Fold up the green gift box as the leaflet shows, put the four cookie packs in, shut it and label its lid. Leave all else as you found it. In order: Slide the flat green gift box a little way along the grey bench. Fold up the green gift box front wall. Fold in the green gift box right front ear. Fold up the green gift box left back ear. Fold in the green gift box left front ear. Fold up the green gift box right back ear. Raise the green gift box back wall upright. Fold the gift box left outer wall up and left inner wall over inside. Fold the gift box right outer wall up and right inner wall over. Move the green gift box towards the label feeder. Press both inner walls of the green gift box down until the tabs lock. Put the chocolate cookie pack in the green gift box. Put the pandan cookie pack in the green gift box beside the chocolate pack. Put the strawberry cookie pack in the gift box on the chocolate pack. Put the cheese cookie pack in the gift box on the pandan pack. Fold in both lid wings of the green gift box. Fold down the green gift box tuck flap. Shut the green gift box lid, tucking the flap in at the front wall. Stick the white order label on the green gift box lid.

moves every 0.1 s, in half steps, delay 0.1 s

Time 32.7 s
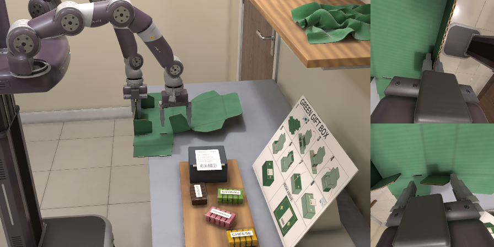C529 R483714637501600500599499513090e441602628 L444723669501598481400499491009e418602687

R450476499
R446482501
R444488501
R444496501
R446502501
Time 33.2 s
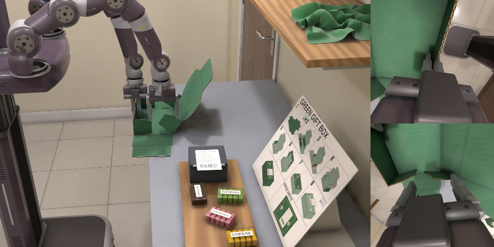C529 R472708637502600500599498512089e437590628 L444723669501598481400499491009e418602687

R452508501
R464512502
R478512501
R490506499
hold
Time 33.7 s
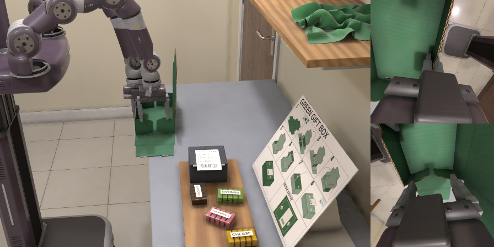C529 R464709637501600500599499512087e435588630 L445723669501598481400499491008e418602687

R490506499500500504500
hold
L504498500
R492506498500500502495
R494508498500504502500
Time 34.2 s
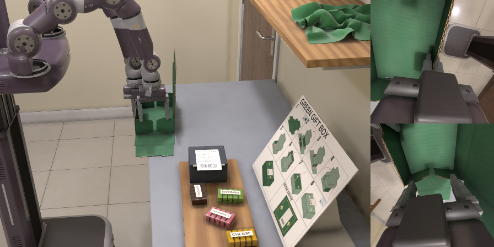C529 R464709637501600500599499512085e435588630 L445723669501598481400500491008e418602687

R496508500500508502493
R498510500500512502500
R498510500500512502500 L504498500500496498521
hold
R498510500500504500500
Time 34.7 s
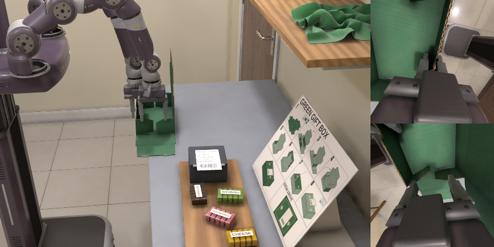C529 R463709637500600500600500506078e436588630 L445723669501598481401499490029e418602687

hold
L498490502
L498450508
L499410520500496500497
L497412546496476506500
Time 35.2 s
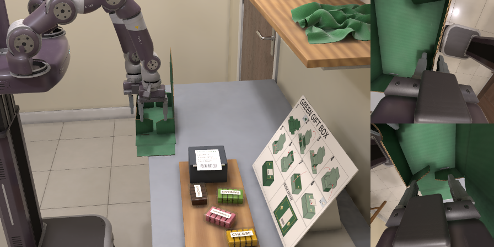C529 R463710637500600500600500505078e436588630 L445713671503598481401501488025e416593689

L498434572489454515493
L497456594485434521500
L496472606483424525494
L496488610482424527500
L498506606482428527497
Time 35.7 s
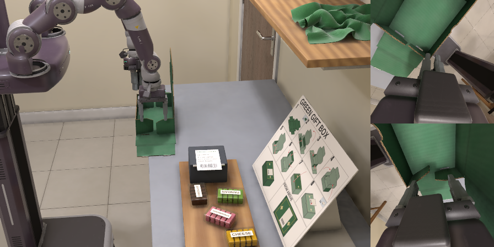C529 R463710637500600500600500505078e436588630 L444702696501595467426478436012e414584711

L498526606482434529500
L498542604482442529500
L498548602482446527500
L496548602480446527491
L496552600478446527500
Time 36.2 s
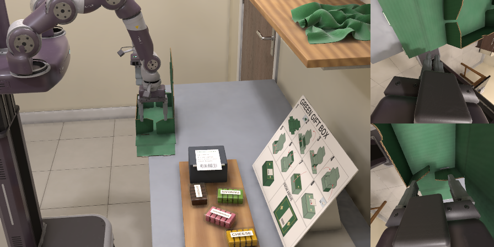C529 R463710637500600500600500505078e436588630 L443711721500588452473453416000e417595732

L497558590481452523500
L499580556485472513500
L501596514488490503500
L503568480
L504520462500498500500
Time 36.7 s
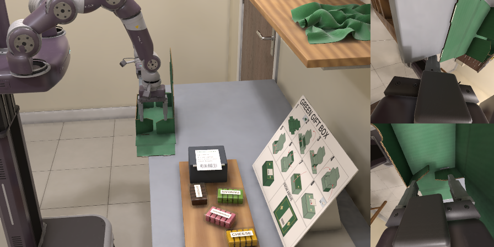C529 R463710637500600500600500505078e436588630 L443730736503579438503438422000e415623749

R498500498500500500500 L498502496500500500510
L500500498498500500505
R498500498 L500500500500500500500
hold
L498500500
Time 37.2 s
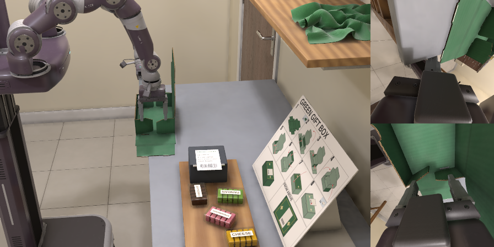C529 R463709637500600500600500505078e435588630 L443730735503578438503438422000e415624750

R498502498
R498504498 L496504502
R498508498 L490510503500496500500
R498512498 L488514497
L491516475
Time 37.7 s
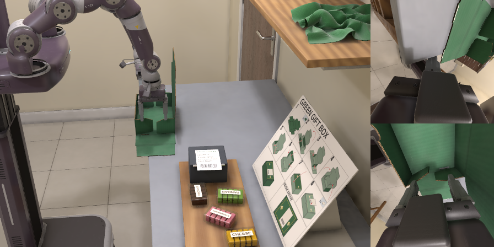C529 R464709637500600500600500505077e435588630 L443730736504579438504438421000e414624750

L492504461500498504500
L492472461
L503428478
L504410472496500500500
L509404452
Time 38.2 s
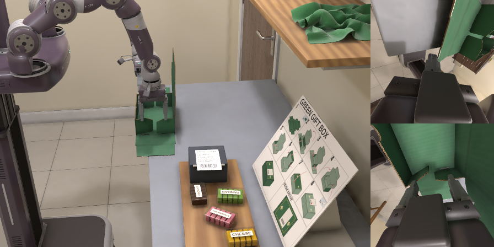C529 R464709637500600500600500505077e436588630 L443719729505579438505438422000e415611746

L516402431494502502500
L519408413492502502530
L524434405490500499500
L522466401492500500540
L514492397498500500525
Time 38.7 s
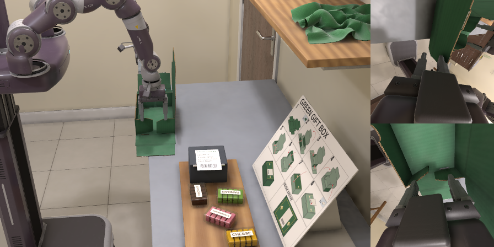C529 R464709637500600500600500505077e436588630 L448700710505576435505435424044e417595735

L508512404510500501516
L502530430526500502500
L499540454538500502507
L498546468544500503500
L497550480548500505494
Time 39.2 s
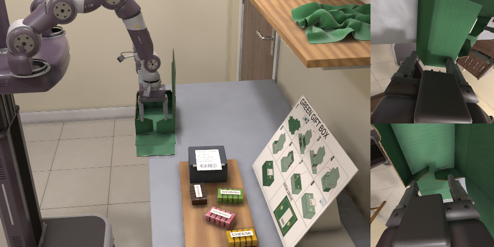C529 R464709637501600500600499505077e435588630 L450707691503588453506452412076e420592716

L496552496550502505500
L497550510546502503489
L497546518540500502500
L497540522532500502495
L497530520524500501500
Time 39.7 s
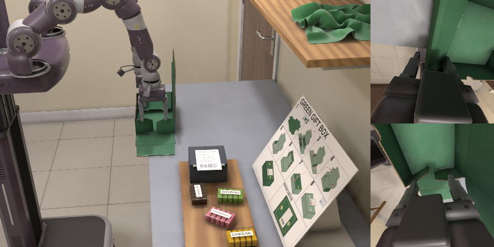C529 R464709637501600500600499505077e435588630 L449720692500600491506491401056e428595699

L497516514516500499481
L498504506508500498500
L496500506504500500480
L496498506
R496512500 L496498508502498502490
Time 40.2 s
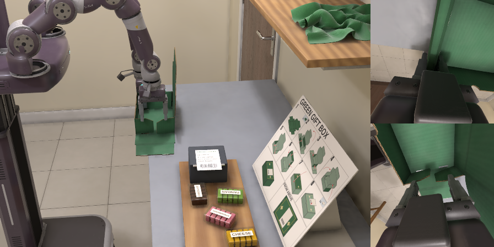C529 R464709637501600500600499505077e435588630 L450722693501600499506499400026e431597695

L498496506502498502490
L498496506504498502490
L498498504504500502490
L500498502502500502491
L500498500502500500492
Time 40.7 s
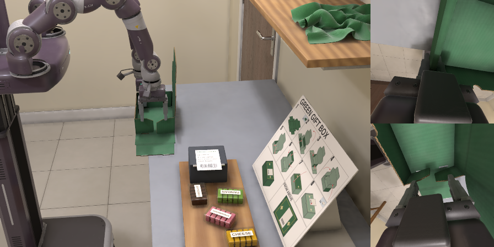C529 R464709637501600500600499505077e435588630 L449722695500600499506499400015e431597696

L500498500502500500492
L500498500502500500492
hold
hold
hold
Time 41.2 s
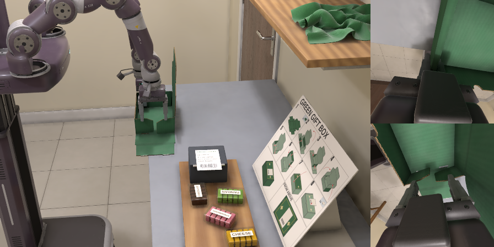C529 R464709637501600500600499505077e435588630 L449722695500600500506500400014e431596696

hold
L500502500500498500506
R494508498502504502497 L500506500
R487490481508520504500 L500508500
R480472461516540505496 L498510500
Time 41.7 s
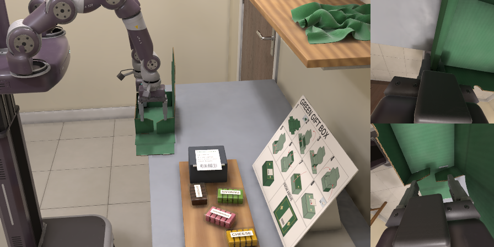C529 R463708635499600502600501498074e435587627 L449722695500600500506500400014e431597696

R479472453524558507500 L498516500
R479480455529572512496 L498520500
R478486457531576516500 L498518500500500502506
R482488463527568516496 L498512500
R487492475517544511500
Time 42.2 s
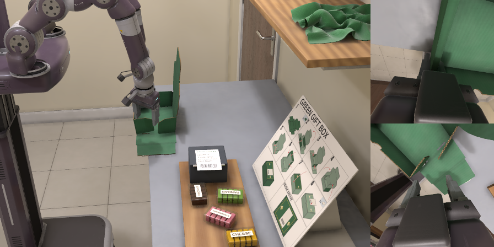C529 R457703623498596527580518442064e434582608 L449724695500600500507500400015e432599696

R495496490508518506496
R498498500
R498498502
R498498502500500500500
hold
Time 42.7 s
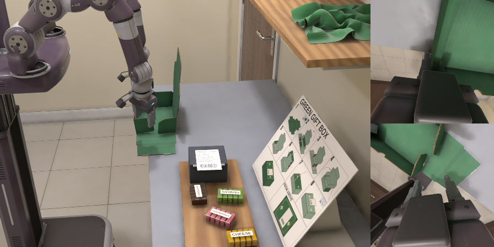C529 R456703622498595531574522437060e433582606 L449724695500600500506500400014e432599696

R504502500500506498469 L498506500502500500492
R526514503502532494500 L498504500
R548528509504560492478 L498500500500500500500
R557532513509572490500 L498500500500500500504
R559532517511576489492
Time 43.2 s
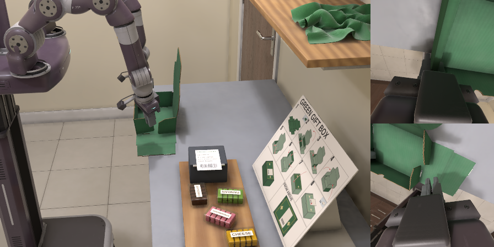C529 R464707623511594532552522417008e434585606 L449724695500600500506500400013e432599696

R555530525513574487500
R544526535513566487500 L496500502
R519516549507540490500
R496506562498514494500
R492500570490502495500
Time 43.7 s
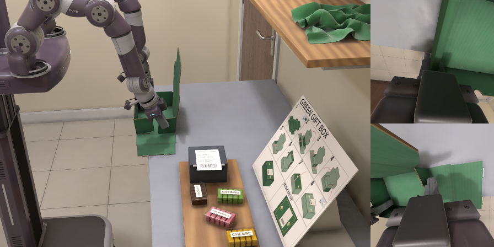C529 R474714633535590526506526404000e429597614 L449724695500600500507500400013e432599696

R498500566488500497500
R509500557490500499500
R517498545494500500500
R522498531
R523498523
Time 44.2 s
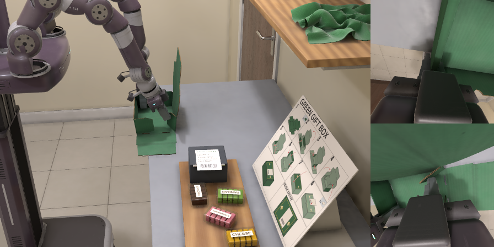C529 R476715648536591518506517402000e424599627 L449724695500600500507500400013e432599696

R513498513
R500492500
R473462480504498506500
R448436459505496512500
R445442439511494521500
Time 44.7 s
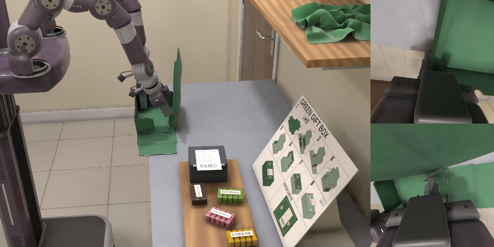C529 R475709647533592520506519402000e427595628 L449724695500600500507500400013e432599696

R448464423516494529500
R447488407518492531500
R448506397520492527500
R448514395525494521500
R450514399525494515500
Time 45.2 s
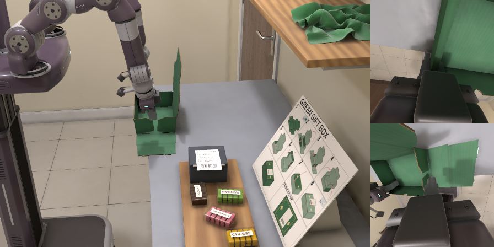C529 R462703624511592537506537407000e435582607 L449724695500600500506500400013e432599696

R466508432517496511500
R482504469
hold
R496498502500500500500
R498498502
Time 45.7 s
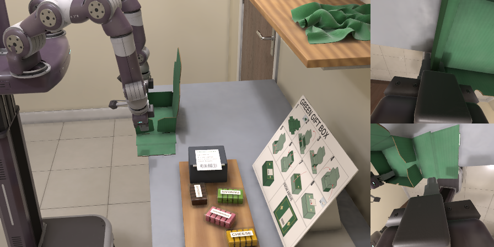C529 R457705612504588547505547412000e435587590 L449724695500600500506500400013e432599696

hold
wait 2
R498498502
R498498504
hold
hold
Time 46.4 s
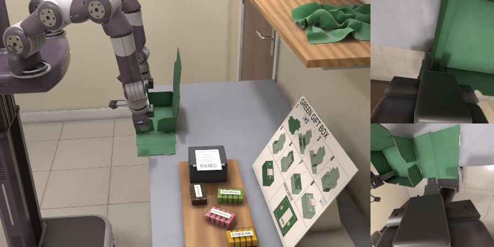C529 R457705612504588547505547412000e435587590 L449724695500600500506500400013e432599696

R492526465506496504500
R486554429512494509500
R485568417516494509500
R488574429516496507500
R492588457514498505500
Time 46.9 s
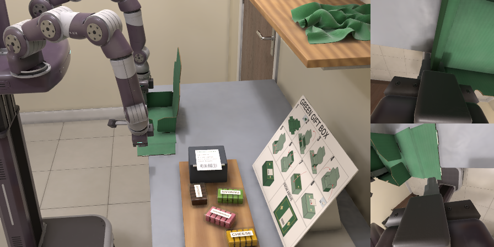C529 R455717598497583556506556417000e436600578 L449724695500600500506500400013e432599696

R498592492510500501500
R501562522506500498500
R502516540
R500466532
R499430518
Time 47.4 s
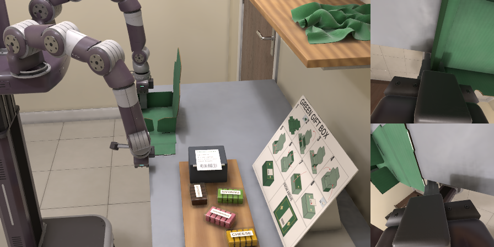C529 R454731600496578562505562422000e436621574 L449724694500600500506500400013e432599696

R499414522502502500500
R502408538504500500500
R504402562504498500500
R503404582506500502530
R499428594508500502500
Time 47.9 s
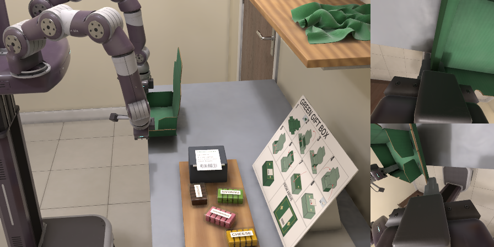C529 R455707610496578563505563423000e436599581 L449724695500600500507500400013e432599696

R496456600510500501540
R494484604504500500525
R494506602494500500528
R493526578480500497500
R495538554466500496507
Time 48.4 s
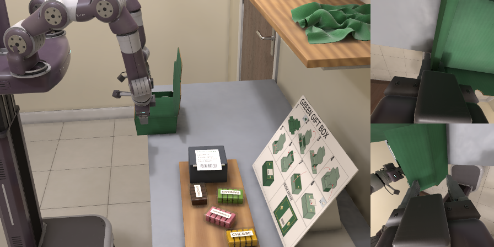C529 R455702636496578562505562422069e438589600 L449724695500600500507500400013e432599696

R496544536458500498500 L498500500
R497546524452500497494
R498548508452500495500
R498548496454500495490
R499546488462502498500
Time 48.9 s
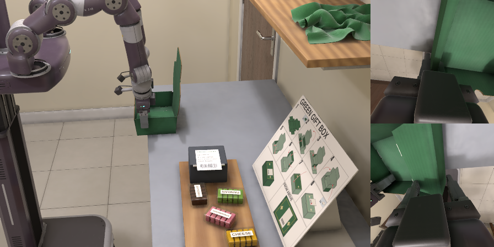C529 R454715642498598521507521403060e438591626 L449724695500600500507500400013e432599696

R497542480468502498500
R499530482478500499500
hold
R496502498
R496502496496500500495
